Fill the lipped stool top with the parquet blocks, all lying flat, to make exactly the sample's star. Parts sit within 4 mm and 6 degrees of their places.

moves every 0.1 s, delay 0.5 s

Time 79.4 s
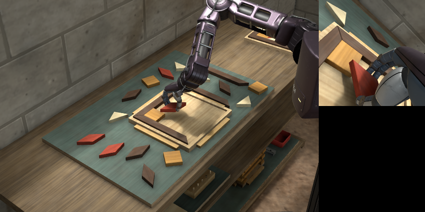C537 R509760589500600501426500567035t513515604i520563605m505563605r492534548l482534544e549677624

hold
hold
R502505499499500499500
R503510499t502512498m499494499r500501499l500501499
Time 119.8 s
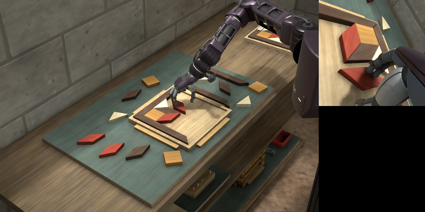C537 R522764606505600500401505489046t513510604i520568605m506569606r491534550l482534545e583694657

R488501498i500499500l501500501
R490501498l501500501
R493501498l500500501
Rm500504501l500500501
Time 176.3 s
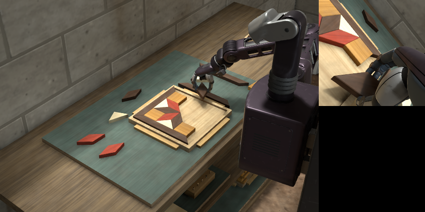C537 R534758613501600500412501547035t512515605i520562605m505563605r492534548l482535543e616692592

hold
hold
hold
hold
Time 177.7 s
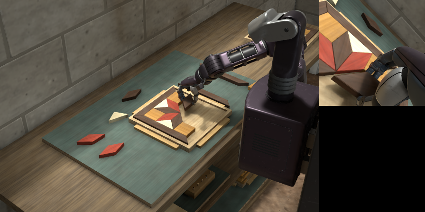C537 R524762604500600500421500561035t512515605i520562605m505563605r492535547l482535543e607695595

R500502498
R500501498
hold
hold
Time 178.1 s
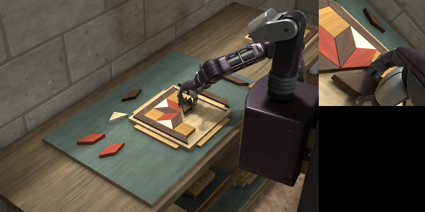C537 R524766604500600500422500563035t513515605i520562605m505563605r491536547l482535543e605696595

Rt500506499i499497499m500497499
Rt499500500i500499500m500499500
Rt500498500i500502500m500502500
Rt500496500i500505500m500505500
hold
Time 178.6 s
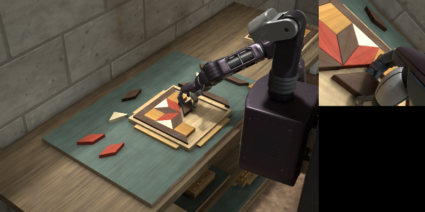C537 R524768604500600500422500563035t513515605i520562605m505562605r491536547l482535543e604696595

Ri500503500
Rm500504500
Rm500505500
R500497499m500505501
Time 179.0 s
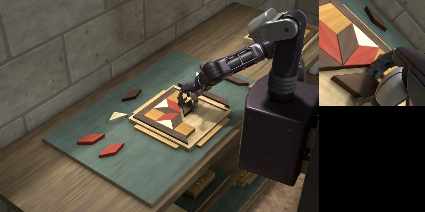C537 R524768603500600500422500563039t513512605i520564605m505563605r491536547l482535543e604696595

R500490499m500505501
R505488493499500499500r500500501l500500501
R515491483498500497500m500499500l500499503
R522496476497500495500t500501500r500498505l501497503
R525500474496499495500r500499503l500499503
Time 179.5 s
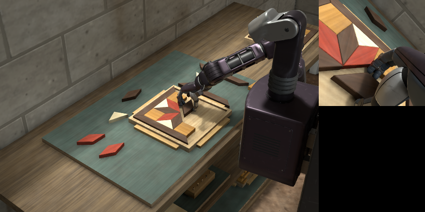C537 R524767604500600500422500563045t513510605i520567605m505567605r491536547l482535543e604696595

R519504479497499496500r501497504l500500502
R510509489r501498503l500500501
R499509498t499500500r500499503l501500501
R493505504r500501503l501499503
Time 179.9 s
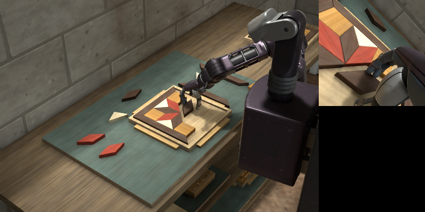C537 R528764600502600498422503563045t513510605i520567605m505569605r491536548l481534544e607695594

R490502506
R490502506
R492502505m500504501
R495502503
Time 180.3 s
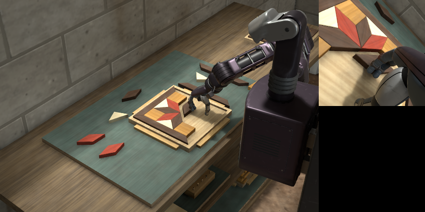C537 R534766594507600495422509562044t513511605i520567605m505567605r492533554l482533547e611695593

Ri500501500m500506501
R498502500
R500502499m500508501
R502501497i500503501
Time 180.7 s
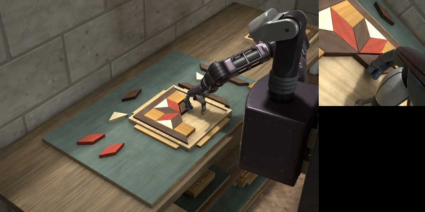C537 R530766596507600495422508562042t512511605i520567605m505565605r492534556l482532550e608695594

R504498496m500509502
R503492497i500501500m500508501
R502490498i500499500m500506501
Rm500499500
R501498498m500496500
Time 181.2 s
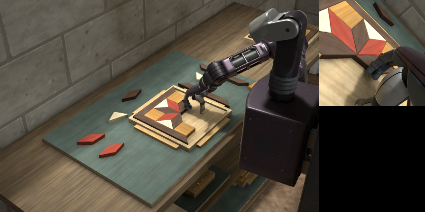C537 R530766596507600495422508562043t512511605i520567605m505565604r492534556l482532550e608695594

R500499498m500495499
hold
hold
R499501497
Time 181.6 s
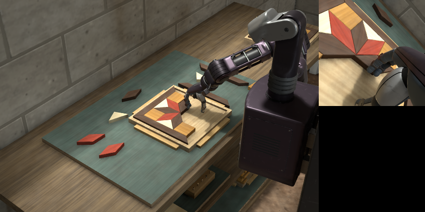C537 R531764596507600495422509562047t512511605i520569605m505573606r492534556l482532550e609694594

R498504498
R499509498
R499510500
R499506502
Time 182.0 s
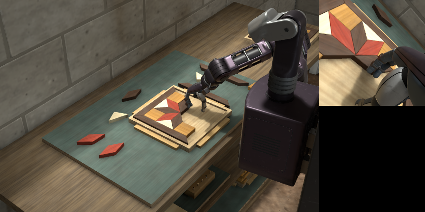C537 R531764596507600495422509562045t512510605i520568606m505568605r492534556l482532550e609694594

R499501503
R498501502
R498501501
Rm500504501
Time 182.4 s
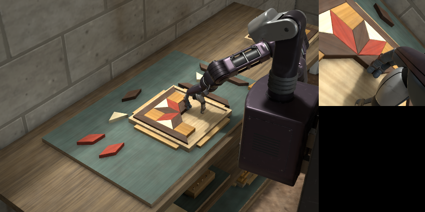C537 R530766596507600495422509562045t512510605i520568606m505568605r492534556l482532550e608695594

R501501499
R503501497m500506502
R504498495m500506502
R504492496m500506501
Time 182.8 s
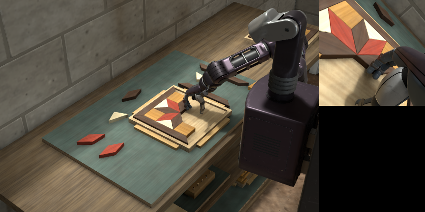C537 R530766597507600495422508562042t512510605i520567606m505564604r492534556l482532550e607695594

R503490497m500502500
R502493498m500498499
hold
hold
R500500498m500499500
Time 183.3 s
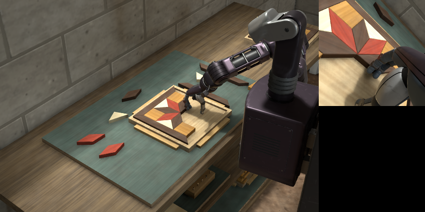C537 R530766596507600495422509562045t512511605i520568606m505570606r492534556l482532550e609695594

hold
hold
R500500497
hold
